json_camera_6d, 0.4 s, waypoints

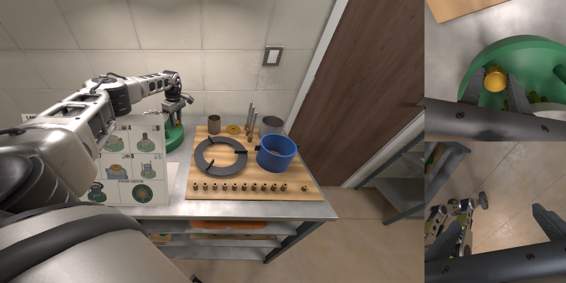R 432 274 87, 0 75 66, 84 36 -41, 110. L -181 -97 716, -6 76 64, -49 54 -68, 34. Base. Head 33 41. Camera 478, 0 -75 -66
{"right": {"position": [0.432, 0.274, 0.087], "rotation": [0.545, -0.551, 0.632, 0.838, 0.359, -0.410], "gripper": 0.110}, "left": {"position": [-0.181, -0.097, 0.716], "rotation": [0.869, 0.355, -0.345, -0.492, 0.540, -0.682], "gripper": 0.034}, "base": [0.000, 0.000, 0.000], "head": [0.576, 0.717]}

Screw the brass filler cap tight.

{"right": {"position": [0.433, 0.274, 0.087], "rotation": [0.545, -0.551, 0.632, 0.839, 0.358, -0.410], "gripper": 0.110}, "left": {"position": [-0.181, -0.098, 0.716], "rotation": [0.977, 0.177, -0.118, -0.204, 0.620, -0.758], "gripper": 0.049}, "base": [0.000, 0.000, 0.000], "head": [0.575, 0.717]}
